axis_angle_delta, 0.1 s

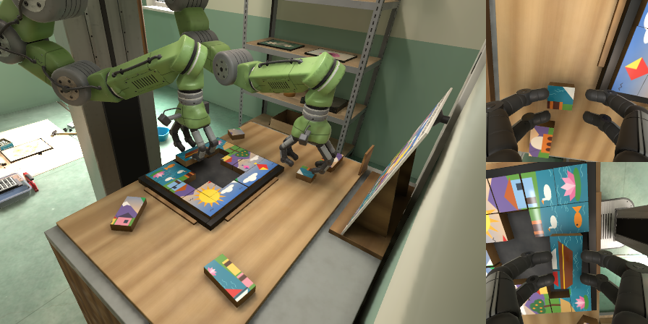R 362 -57 907, 2 0 -100, -100 9 -2, 38, tips 18 -27 131, 18 27 130, -18 26 130, -18 -27 130. L 612 110 892, -1 0 -100, -98 -17 1, 48, tips 18 32 131, 18 -32 130, -18 -31 130, -18 32 131. Base. Camera 858 -512 1323, -49 68 -55, 79 61 5

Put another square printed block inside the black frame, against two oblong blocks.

right position: -1.8 0.5 -0.4; rotation: 0.02 0.21 0.98 4.7; gripper: 2.3; thumb: 0.0 0.5 -0.2; index: 0.0 -0.8 -0.3; middle: 0.0 -0.8 -0.3; ring: 0.0 0.8 -0.3
left position: 1.0 0.5 -0.3; rotation: -0.01 -0.10 -1.00 4.5; index: 0.0 0.0 0.0; ring: 0.0 0.0 0.0
base: 0.0 0.0 0.0
